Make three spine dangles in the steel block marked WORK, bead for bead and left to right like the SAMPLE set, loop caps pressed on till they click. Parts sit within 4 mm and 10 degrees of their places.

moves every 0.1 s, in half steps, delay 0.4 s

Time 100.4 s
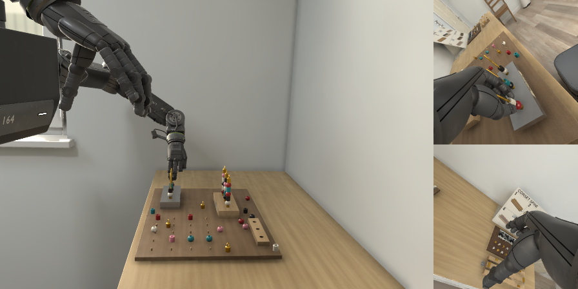C511 R465510355500600500600500491081t513490603i518589604m503590605r489590602l476588586e384486311 L464585529499600500483500599006t513471605i520451606m505454605r492465551l482466546e400504567

Lt500505500i500495500m500493500r500500501l500500501
Lt500504499i500497500r500500502
Lt500502499r500501503
Ll500500501
Lr500501502l500500501
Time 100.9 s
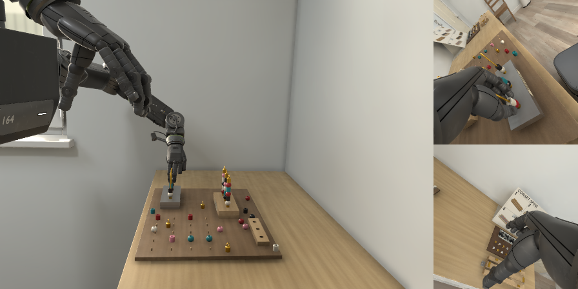C511 R465510355500600500600500491081t513490603i518589604m503590605r489590602l476588586e384486311 L463587529500600500483500599011t513473605i520448606m505451605r492465551l482466546e401505567

Lr500500502l500500501
Ll501501503
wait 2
L500482498
L500462498
L500428500
L504410501500498500500t500503500i500498500m500498500
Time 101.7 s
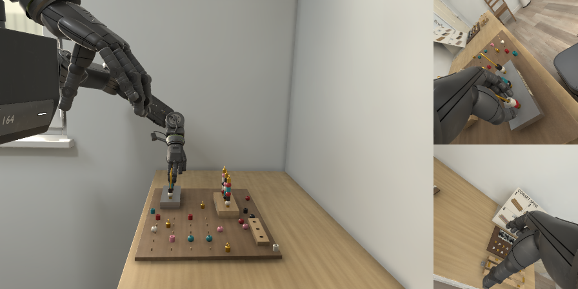C511 R465510355500600500600500491081t513490603i518589604m503590605r489590602l476588586e384486311 L463587529500600500483500599018t513476604i520445606m505445605r492466555l482467549e401505567

L540428511500488500500i500497500m500497500
L581466520500476500500t500503500
L617502530500466500500
L631520530500460500500
L636528524500458500500e584560465
